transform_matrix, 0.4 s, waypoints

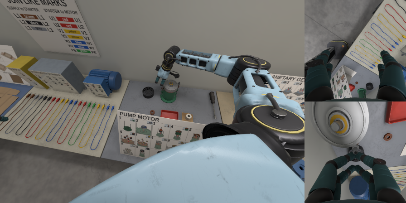R 536 -283 161, 17 17 -97, -71 70 0, 0, tips 18 -5 129, 19 6 130, -19 5 131, -19 -7 131. L 399 384 353, 0 0 -100, 100 0 0, 112, tips 19 66 131, 19 -66 131, -19 -66 131, -19 66 131. Base. Head -26 57. Camera 118 -28 684, 48 -24 -84, -43 -90 0
right matrix: -0.684 -0.710 0.167 0.536 -0.688 0.704 0.175 -0.283 -0.242 0.005 -0.970 0.161; gripper: 0.000; thumb: 0.018 -0.005 0.129; index: 0.019 0.006 0.130; middle: -0.019 0.005 0.131; ring: -0.019 -0.007 0.131
left matrix: -0.001 1.000 -0.003 0.399 1.000 0.001 0.000 0.384 0.000 -0.003 -1.000 0.353; gripper: 0.112; thumb: 0.019 0.066 0.131; index: 0.019 -0.066 0.131; middle: -0.019 -0.066 0.131; ring: -0.019 0.066 0.131
base: 0.000 0.000 0.000
head: -0.450 1.000

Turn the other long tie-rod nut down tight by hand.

right matrix: -0.684 -0.711 0.165 0.534 -0.690 0.703 0.171 -0.288 -0.237 0.004 -0.971 0.185; gripper: 0.022; thumb: 0.018 -0.018 0.131; index: 0.019 0.019 0.131; middle: -0.019 0.016 0.132; ring: -0.019 -0.017 0.131
left matrix: -0.001 1.000 -0.003 0.398 1.000 0.001 0.001 0.383 0.001 -0.003 -1.000 0.354
base: 0.000 0.000 -0.001
head: -0.447 1.000
